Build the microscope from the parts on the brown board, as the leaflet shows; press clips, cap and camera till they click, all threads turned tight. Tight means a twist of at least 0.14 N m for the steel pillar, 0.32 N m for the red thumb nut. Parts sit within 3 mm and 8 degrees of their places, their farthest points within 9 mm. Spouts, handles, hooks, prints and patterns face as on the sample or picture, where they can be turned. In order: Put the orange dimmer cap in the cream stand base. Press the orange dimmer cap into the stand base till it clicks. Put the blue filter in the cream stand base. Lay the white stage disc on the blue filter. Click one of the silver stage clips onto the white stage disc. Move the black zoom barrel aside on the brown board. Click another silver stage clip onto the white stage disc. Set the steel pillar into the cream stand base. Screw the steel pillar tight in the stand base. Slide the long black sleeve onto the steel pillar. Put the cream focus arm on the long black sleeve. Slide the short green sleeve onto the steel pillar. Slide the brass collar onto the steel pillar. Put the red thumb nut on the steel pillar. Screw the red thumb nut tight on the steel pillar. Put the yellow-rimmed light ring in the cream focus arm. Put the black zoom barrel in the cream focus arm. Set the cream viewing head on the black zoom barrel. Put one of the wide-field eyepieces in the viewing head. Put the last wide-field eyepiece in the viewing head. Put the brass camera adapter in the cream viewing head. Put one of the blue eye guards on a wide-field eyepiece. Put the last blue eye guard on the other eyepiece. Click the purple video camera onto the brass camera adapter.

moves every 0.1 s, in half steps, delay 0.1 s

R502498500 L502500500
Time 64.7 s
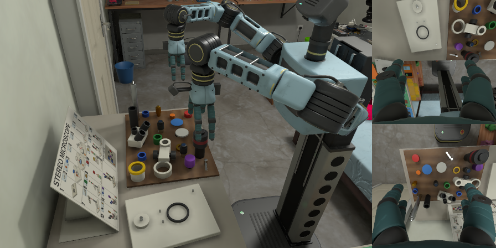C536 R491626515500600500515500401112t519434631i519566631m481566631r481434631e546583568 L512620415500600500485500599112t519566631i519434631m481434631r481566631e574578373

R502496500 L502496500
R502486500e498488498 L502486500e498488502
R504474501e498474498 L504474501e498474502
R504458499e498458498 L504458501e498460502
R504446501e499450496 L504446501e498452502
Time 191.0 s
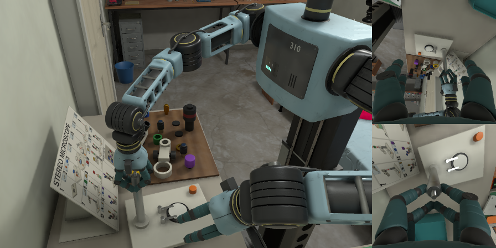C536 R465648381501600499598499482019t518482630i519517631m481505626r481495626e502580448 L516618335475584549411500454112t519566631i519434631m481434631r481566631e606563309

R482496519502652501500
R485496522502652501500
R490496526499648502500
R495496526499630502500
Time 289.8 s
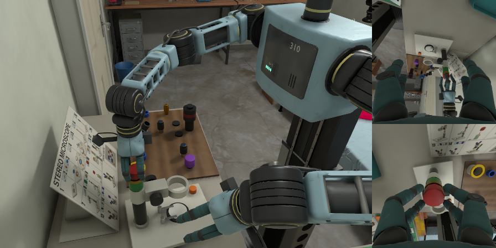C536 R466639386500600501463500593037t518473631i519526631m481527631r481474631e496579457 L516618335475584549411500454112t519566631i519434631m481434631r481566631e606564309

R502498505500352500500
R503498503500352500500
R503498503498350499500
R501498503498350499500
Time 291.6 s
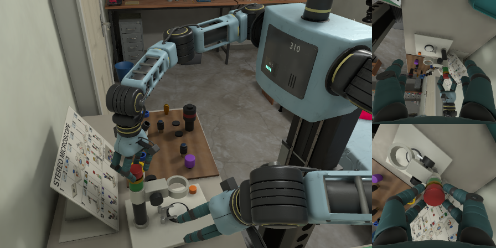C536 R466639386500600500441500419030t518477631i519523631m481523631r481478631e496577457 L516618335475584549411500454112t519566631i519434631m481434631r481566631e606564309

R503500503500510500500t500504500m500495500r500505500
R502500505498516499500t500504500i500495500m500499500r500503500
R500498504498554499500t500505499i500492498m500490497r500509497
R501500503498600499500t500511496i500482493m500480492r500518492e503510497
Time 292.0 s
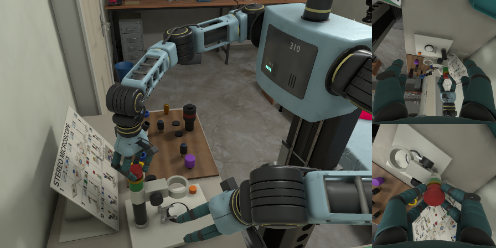C536 R466639386500600500435500424025t518480631i519521631m481522632r481481632e496577457 L516618335475584549411500454112t519566631i519434631m481434631r481566631e606564309

R501500503500634500500i500482493m500480492r500518492
R501498503500648500500t500512496i500480492m500480492r500519492
R503498503499652502500t500513495i500479491m500479491r500522490
R502498505499654502500t500514494i500476489m500477490r500524489
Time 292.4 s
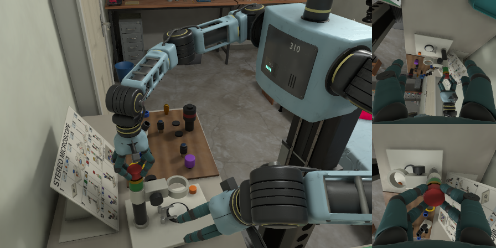C536 R466639386500600500401500488021t518481630i519518631m481518630r481483631e496579457 L516618335475584549411500454112t519566631i519434631m481434631r481566631e606564309

R502498505499654502500i500477489
R500498504500654500500
R500496504500654500500
R500496504500654500500
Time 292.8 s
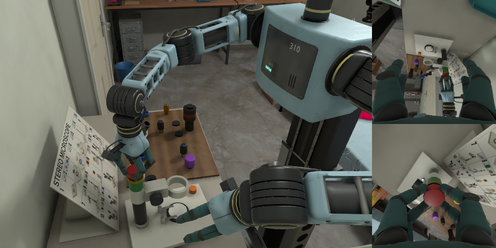C536 R466640386500600500429500570020t519482630i519518630m481517630r481483631e496579457 L516618335475584549411500454112t519566631i519434631m481434631r481566631e606564309

R500496504499654502500
R502496505499654502500
R502496505499654502500
R502496505500652500500e507512494
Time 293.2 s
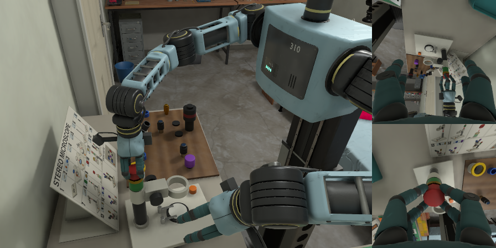C536 R466640386500600500511500599020t519482630i519518630m481517630r481483631e496580457 L516618335475584549411500454112t519566631i519434631m481434631r481566631e606564309

R502496505500652500500
R502498505500654500500
R502496505500654500500
R502496505500654500500
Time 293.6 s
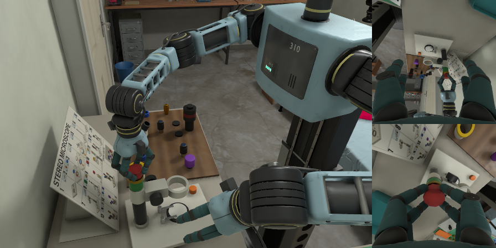C536 R466640386500600500584500554020t519482630i519518630m481517630r481483631e497582457 L516618335475584549411500454112t519566631i519434631m481434631r481566631e606564309

R502496505500654500500
R502496505500654500500
R502496505501652498500
R502496505501652498500
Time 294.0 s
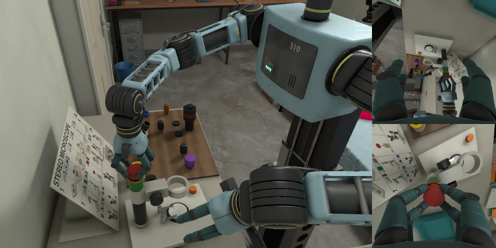C536 R466640386500600500595500468020t519482630i519518630m481517630r481483631e497583457 L516618335475584549411500454112t519566631i519434631m481434631r481566631e606564309

R502496505500652500500
R502496505500650500500
R502496505500632500500
R503496503500606500500
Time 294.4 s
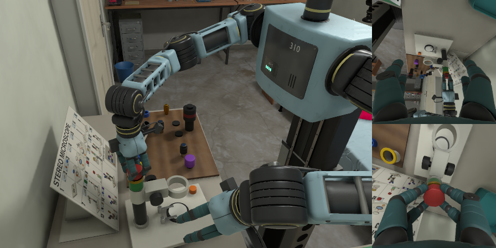C536 R466640386500600500536500407020t519482630i519518630m481517630r481483630e497584457 L516618335475584549411500454112t519566631i519434631m481434631r481566631e606564309

R503496503500566500500
R503496503500534500500
Rt500510497i500481492m500482493r500520491
Rt500508498i501484494m501486494r501517493
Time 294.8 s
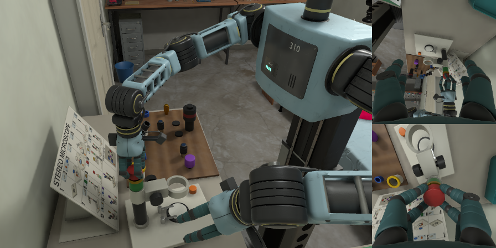C536 R466640386500600500499500400020t519482630i519518630m481517630r481483631e498584456 L516618335475584549411500454112t519566631i519434631m481434631r481566631e606564309

hold
hold
Rm501485494r501517493
hold
R505496504
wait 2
Rt499510496i501481492m501483493r501519492
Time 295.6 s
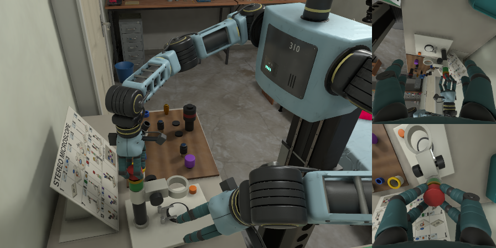C536 R466640386500600500498500400020t518482630i519518630m481517630r481483631e498584456 L516618335475584549411500454112t519566631i519434631m481434631r481566631e606564309

Rt499512495i501479490m501480491r501522490
Rt500513495i501476489m501478490r501524489
Rt500513495i501477489m501478490r501524489
R503494503498498499500t500507498i500488496m500489496r500513496
R505494504498494499500t499500500i500501500m500501500r500499500
R505494504500484500500t500498500i500502500m500502500r500498500
R503496503500470500500t500496500i500504500m500504500r500496500
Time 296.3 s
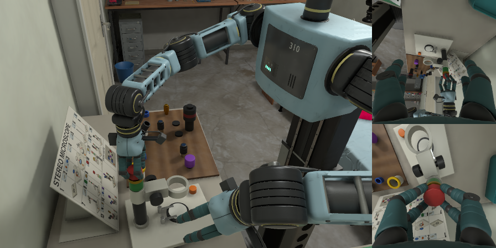C536 R466640386500600500501500400024t519481630i519520631m481520631r481481631e498584457 L516618335475584549411500454112t519566631i519434631m481434631r481566631e606564309

R503496503500442500500t500494500i500505500m500506500r500493500
R503496503500406500500t500493501i500506500m500507500r500492500
R502498505500376500500i500504500m500507500
R502500505500358500500t500498501m500503500r500497500
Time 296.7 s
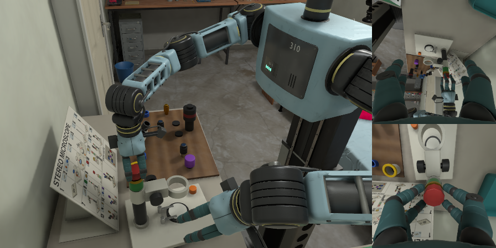C536 R467639386500600500546500411036t519474631i519526631m481526631r481474631e497583457 L516618335475584549411500454112t519566631i519434631m481434631r481566631e606564309

R500500504500352500500
R501498503500350500500m500499500
R501498503498350499500
R503498503500350500500
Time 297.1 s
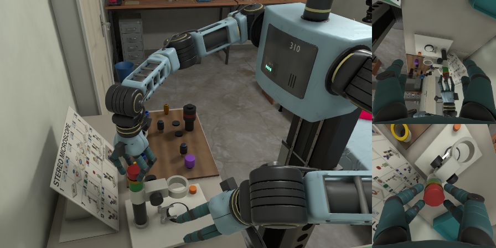C536 R466639386500600500597500478037t519473631i519526631m481527631r481473631e497582456 L516618335475584549411500454112t519566631i519434631m481434631r481566631e606564309

R502498505500350500500
R502498505500350500500
R503498503500350500500
R501498503500352500500
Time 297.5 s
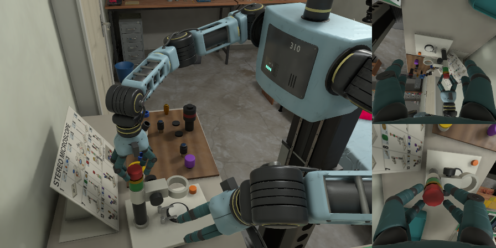C536 R466639386500600501580499560037t519473631i519526631m481527631r481473631e497581457 L516618335475584549411500454112t519566631i519434631m481434631r481566631e606564309

R501500503500352500500
R501500503498350499500
R503498503498350499500
R502498505500350500500
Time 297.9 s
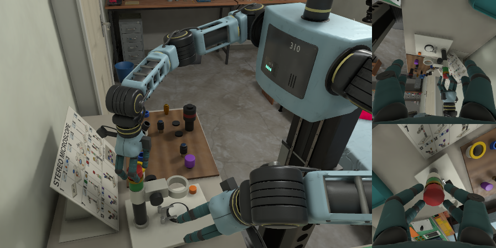C536 R466639386500600500505500600037t519473631i519526631m481527631r481473631e497579457 L516618335475584549411500454112t519566631i519434631m481434631r481566631e606564309

R502498505500350500500
R500498504500350500500
R501498503500350500500
R501498503498350499500
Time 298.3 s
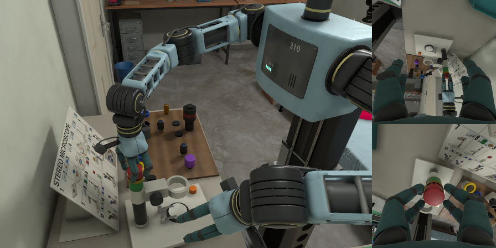C536 R466639386499600501427499568037t519473631i519526631m481527631r481473631e496578457 L516618335475584549411500454112t519566631i519434631m481434631r481566631e606564309

R503498503498352499500
R502498505500352500500
R502498505500350500500
R500498504500350500500
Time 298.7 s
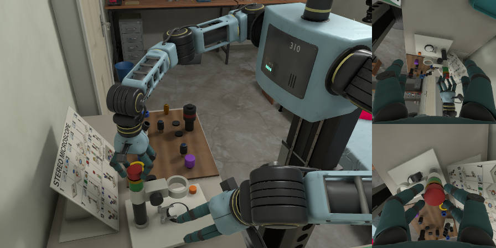C536 R466639386499600500401499488037t519473631i519526631m481527631r481473631e496578457 L516618335475584549411500454112t519566631i519434631m481434631r481566631e606564309

R501498503500360500500
R501500503500376500500
R503500503500408500500
R502500505500446500500
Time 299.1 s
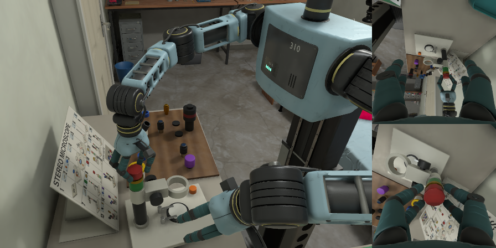C536 R466639386500600500435500424037t519473631i519526631m481527631r481473631e496577457 L516618335475584549411500454112t519566631i519434631m481434631r481566631e606564309

R502498505
hold
R501498503
hold
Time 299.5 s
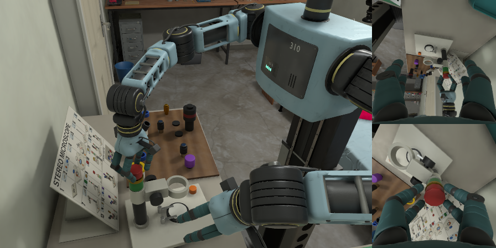C536 R466639386500600500443500418037t519473631i519526631m481527631r481473631e496577457 L516618335475584549411500454112t519566631i519434631m481434631r481566631e606564309

hold
R503498503500502500500t500505500i500496500m500496500r500505500
R503498503500506500500
R503498503500508500500t500506500i500495500m500496500r500505500
